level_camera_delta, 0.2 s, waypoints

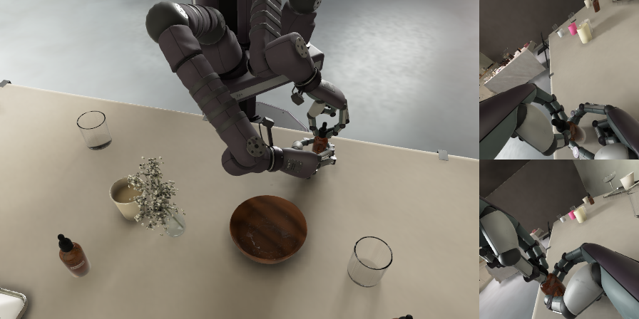R 211 748 744, 56 36 75, 80 -1 -60, 28, tips 18 17 140, 25 61 141, 7 60 141, -9 37 57, -23 36 52. L 213 701 749, 0 100 0, -100 0 2, 16, tips 16 -26 140, 24 -56 140, 6 -58 140, -9 -34 60, -22 -34 54. Camera 791, 0 73 68, 100 1 0

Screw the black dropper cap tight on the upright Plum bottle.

R499502500500500501485t504543485i496480492m498477489r500500500l500500500 L501500501500502500485t500492498i499503499m500505498r500499498l500499498
